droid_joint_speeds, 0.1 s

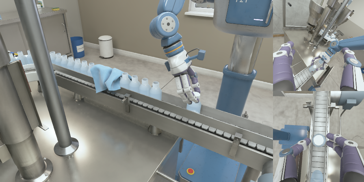R joints 131 -10 97 55 -47 -42, 542 -54 507, -5 50 -87, 99 10 0, 42, tips 0 -30 145, 12 29 147, -12 29 147. L joints 167 13 126 99 -47 -27, 563 81 785, 57 -77 -29, -65 -64 41, 126, tips 0 75 145, 12 -74 147, -12 -74 147. Torso joints 845. Camera 1087 101 849, -70 -49 -52, -56 83 -2

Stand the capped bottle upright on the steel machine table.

[0.00, 0.00, 0.00, 0.00, 0.00, 0.00, 0.72, 0.000, 0.000, 0.000, 0.000, -0.012, 0.001, 0.000, -0.014, 0.001, 0.00, 0.00, 0.00, 0.00, 0.00, 0.00, 0.00, 0.000, 0.000, 0.000, 0.000, 0.000, 0.000, 0.000, 0.000, 0.000, 0.000]
